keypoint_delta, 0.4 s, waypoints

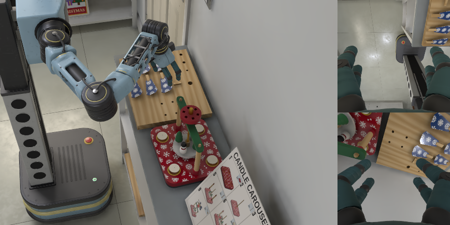R 38 1223 1233, 20 97 13, -59 1 81, 71, tips 18 -44 131, 19 44 131, -19 43 131, -19 -44 131. L -112 1155 1723, 0 100 0, 23 0 -97, 112, tips 19 66 131, 19 -66 131, -19 -66 131, -19 66 131. Base. Camera 1475, 3 76 65, 100 -4 0

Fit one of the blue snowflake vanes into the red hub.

R468561588526485604455483528t500500500i500500500m500500500r500499500 L500500499500500501500500501 B500500500
